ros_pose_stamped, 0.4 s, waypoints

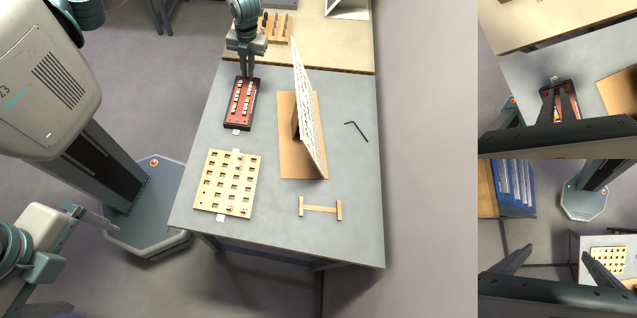R 393 -260 1074, 0 0 -100, 0 100 0, 128. L 417 466 853, 0 -1 -100, 100 3 0, 14. Base. Camera 677 -181 1540, -21 40 -89, 93 37 -5
right_pose: {position: {x: 0.3932, y: -0.2602, z: 1.0739}, orientation: {x: 0.000, y: -1.000, z: 0.001, w: 0.001}}
right_gripper: {position: 0.1280}
left_pose: {position: {x: 0.4173, y: 0.4661, z: 0.8525}, orientation: {x: 0.697, y: 0.717, z: -0.001, w: 0.003}}
left_gripper: {position: 0.0136}
base: {forward: 0.0000, left: 0.0000, turn_left: 0.000}

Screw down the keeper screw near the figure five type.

right_pose: {position: {x: 0.3932, y: -0.2602, z: 1.0739}, orientation: {x: 0.000, y: -1.000, z: 0.000, w: 0.001}}
left_pose: {position: {x: 0.4165, y: 0.4663, z: 0.8521}, orientation: {x: 0.233, y: 0.972, z: -0.002, w: 0.000}}
base: {forward: 0.0000, left: -0.0001, turn_left: 0.000}
